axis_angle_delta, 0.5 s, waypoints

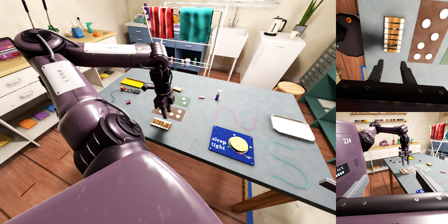R 339 -71 282, -28 96 -7, 96 28 1, 110. L 322 421 112, 8 -11 -99, 84 55 0, 39. Camera 97 68 552, 38 58 -72, 84 -55 0

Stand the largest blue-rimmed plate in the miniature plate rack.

right position: 0.0 0.0 0.0
left position: 0.3 -0.4 0.6; rotation: -0.97 0.22 -0.02 0.2
